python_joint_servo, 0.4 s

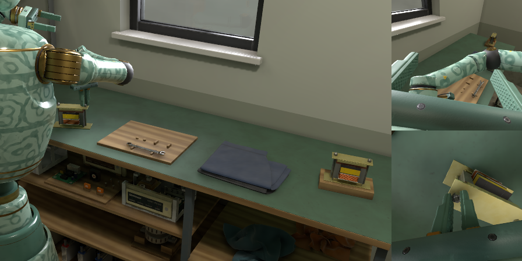R joints 78 16 -82 81 -144 110 153, 514 -60 113, 1 -1 -100, -82 57 -2, 12. L joints 113 50 -87 136 60 -27 -126, 400 -10 471, 38 -91 -18, -92 -35 -15, 110. Torso joints 342. Base. Camera -1065 -927 815, 89 20 -42, 25 -97 7
right.servo_j([1.370, 0.287, -1.426, 1.409, -2.514, 1.916, 2.663])
right.gripper.move(0.012)
left.servo_j([1.965, 0.877, -1.521, 2.370, 1.055, -0.464, -2.207])
left.gripper.move(0.110)
torso.move(0.342)
base.move(0.000, 0.000, 0.000)

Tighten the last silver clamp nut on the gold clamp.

right.servo_j([1.369, 0.286, -1.433, 1.404, -2.507, 1.917, 2.643])
right.gripper.move(0.027)
